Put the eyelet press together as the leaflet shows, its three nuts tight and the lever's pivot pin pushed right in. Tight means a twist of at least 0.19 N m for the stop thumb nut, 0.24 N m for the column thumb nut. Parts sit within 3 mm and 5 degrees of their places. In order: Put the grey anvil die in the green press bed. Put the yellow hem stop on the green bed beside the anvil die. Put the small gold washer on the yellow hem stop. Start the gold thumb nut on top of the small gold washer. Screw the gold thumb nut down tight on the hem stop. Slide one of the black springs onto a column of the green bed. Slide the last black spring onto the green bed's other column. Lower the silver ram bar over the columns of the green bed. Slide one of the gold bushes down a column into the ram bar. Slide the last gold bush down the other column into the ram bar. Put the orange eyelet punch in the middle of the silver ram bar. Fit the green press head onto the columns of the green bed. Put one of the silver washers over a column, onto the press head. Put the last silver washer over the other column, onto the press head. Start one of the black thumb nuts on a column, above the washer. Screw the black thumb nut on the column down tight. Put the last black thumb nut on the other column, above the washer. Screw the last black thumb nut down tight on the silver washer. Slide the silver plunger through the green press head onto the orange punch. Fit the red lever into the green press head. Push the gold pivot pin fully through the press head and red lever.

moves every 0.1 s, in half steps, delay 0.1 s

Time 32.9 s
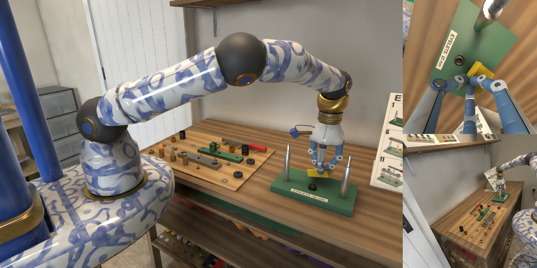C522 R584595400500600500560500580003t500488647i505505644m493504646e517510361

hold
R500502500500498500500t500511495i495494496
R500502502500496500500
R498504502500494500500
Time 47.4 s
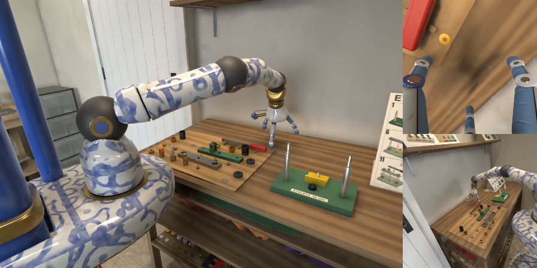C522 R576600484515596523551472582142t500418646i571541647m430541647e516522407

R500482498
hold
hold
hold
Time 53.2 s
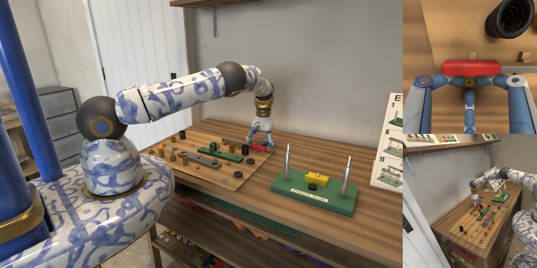C522 R558614477501600502460499592025t500480632i518511632m482510632e517527409

hold
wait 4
Rt500502500i498498500m502499500
Rt500505500i496497500m504498500
hold
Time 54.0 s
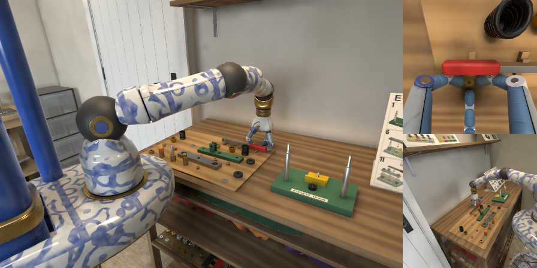C522 R558613477501600502460499592021t500482633i516510633m484509632e517528409

Rt500504500i496497500m504498500
Rt500504500i496497500m504498500
Rt500504500i496497500m504498500
Rt500504500i496497500m504498500
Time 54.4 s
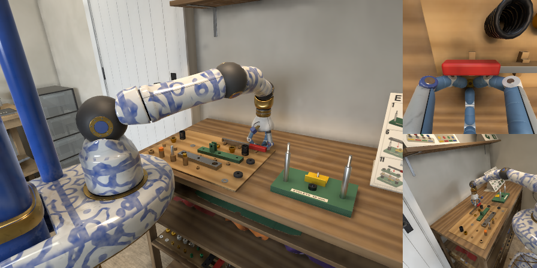C522 R558613476501600502460499592012t500486633i512507633m488507632e517528409

Rt500500499i499499499m501499499
Rt500502498i496497497m504498497
Rt500503497i495497496m505497496
R500500500t500503498
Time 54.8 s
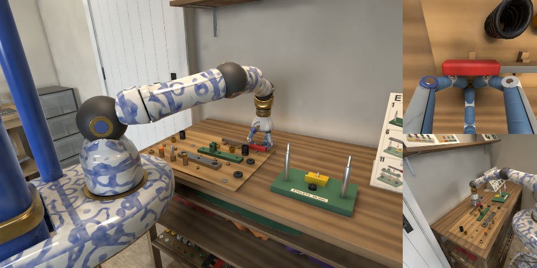C522 R558613476501600502460499592012t500487633i512507633m488507633e517527409

hold
R500500498
hold
R498502498
hold
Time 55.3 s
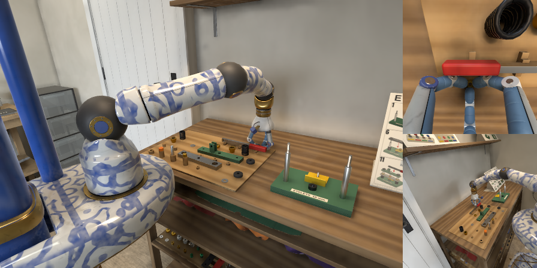C522 R558613476501600502460499592012t500487633i512507633m488507633e517527408

hold
hold
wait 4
R500492500
R498486498
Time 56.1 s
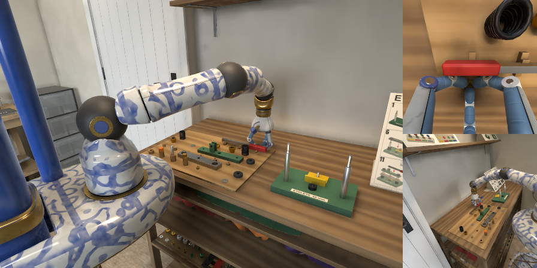C522 R558613476501600502460499592012t500487633i512507633m488507633e517527408

R498482498
R500480500
R500480502
R500482500
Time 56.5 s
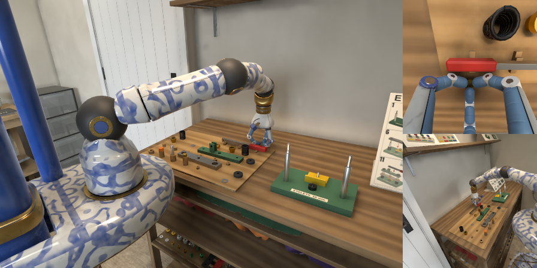C522 R558609476501600502460499592012t500487633i512507633m488507633e517524408

R500484500
R500486500
hold
hold
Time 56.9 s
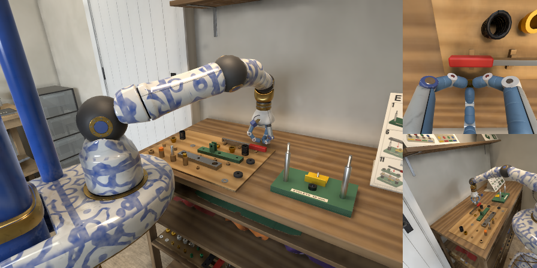C522 R558606476501600502460499592012t500487633i512507633m488507633e517523407

hold
R505488485
R514476464
R525468442
R533468425
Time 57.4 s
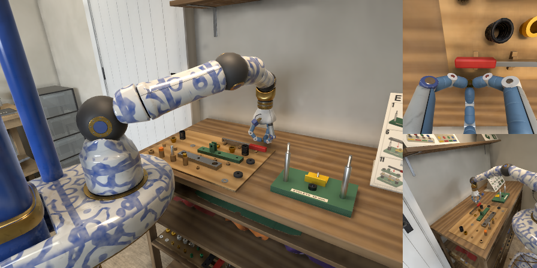C522 R559604472501600502460499592012t500487633i512507633m488507633e517520404

R538470412500500500500e511476429
R541474405e508480426
R542476401e504482427
R542478401500500500500
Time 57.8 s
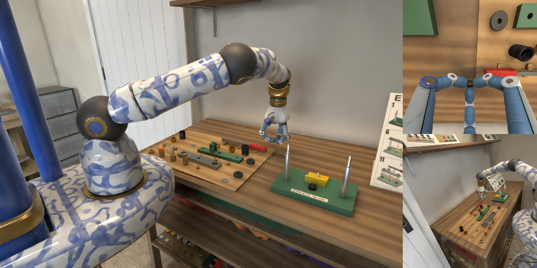C522 R569597451502600502460499592012t500487633i512507633m488507633e520514385

R544478401
R542482401
R542496403500500500500
R541514407i496496497m506498496e501516447
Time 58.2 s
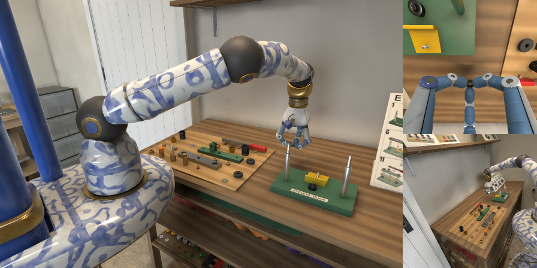C522 R578593430502600503460498592012t500487633i512507633m488507633e519511372

R537532416
R530542429500502500500
R522538447
R516528463
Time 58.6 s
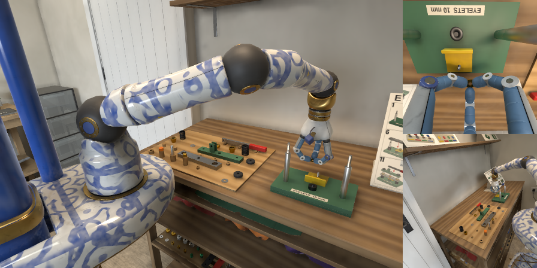C522 R585599414501600503460498592012t500486633i512507633m488507632e520516365

R508514481
hold
hold
hold
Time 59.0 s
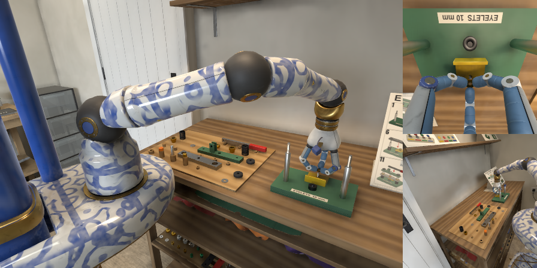C522 R587603409502600503461498592012t500486633i512507633m488507632e521518364

R500502500
R500506502
R502508502
R502508502
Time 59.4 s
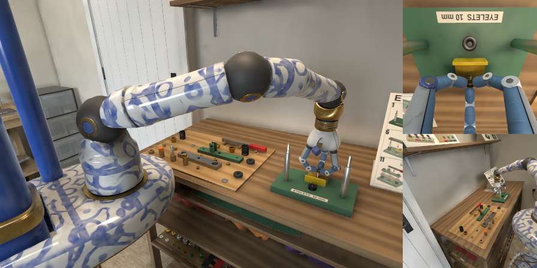C522 R587604409502600503461498592012t500486633i512507633m488507632e521519364

R500508500
R500506500
R500506500
R500508500
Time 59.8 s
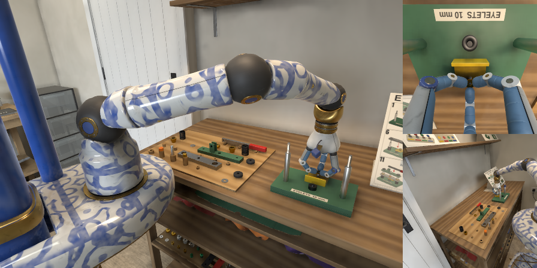C522 R587605409502600503461498592012t500486633i512507633m488507632e521520364

R500508500i494497496m504497497
R500508500
R500510500
R500510500
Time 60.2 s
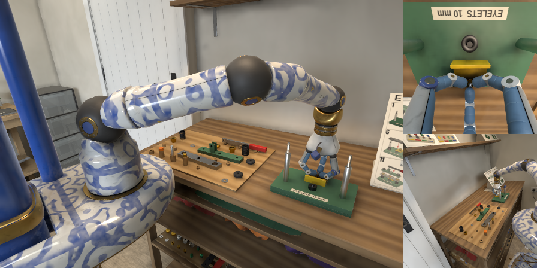C522 R587607409502600503461498592012t500486633i512507633m488507632e521521364

R500506500
R500506500
hold
R500500500
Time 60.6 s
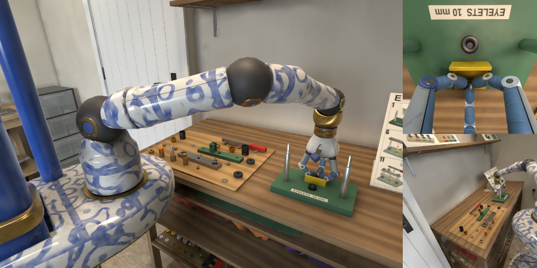C522 R587608409502600503461498592012t500486633i512507633m488507632e521521364

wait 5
Rt500502499i496498498m504498498
Rt500501499i499499499m501499499
Rt500499500i501500500m499500500
Rt500498500i501501500m499501500
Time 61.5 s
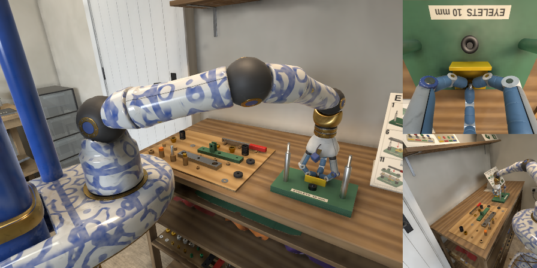C522 R587608409502600503461498592012t500486632i512507633m488507632e521521364

Rt500497500i502501500m498501500
Rt500497500i503502500m497502500
Rt500494500i506503500m495503500
Rt500494500i505503500
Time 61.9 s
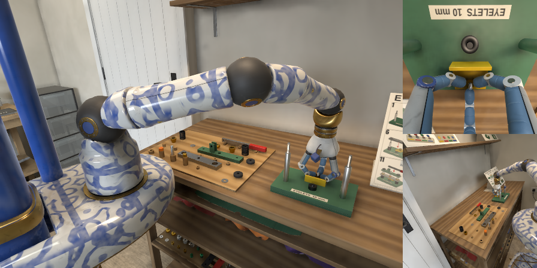C522 R587608409502600503461498592019t500482632i515509632m485508632e521521364

Rt500494500
Rm499501500
Rt500498501
Rt500501501
R500496500
